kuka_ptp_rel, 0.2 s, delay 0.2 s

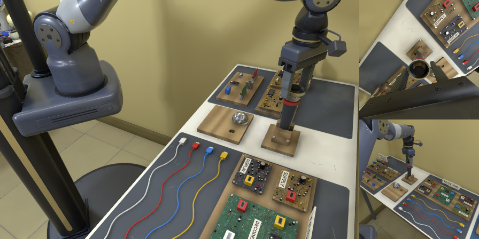R joints 34 62 43 0 75 -135, 579 -349 181, 0 0 -100, -98 -18 0, 60. Torso joints 527. Base. Camera 131 -755 515, 25 75 -61, 93 -35 -6

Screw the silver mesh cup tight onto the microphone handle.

PTP_REL {A1 -0.01, A2 0.03, A3 -0.06, A4 -0.01, A5 0.07, A6 -0.09}
GRIP(45.6)
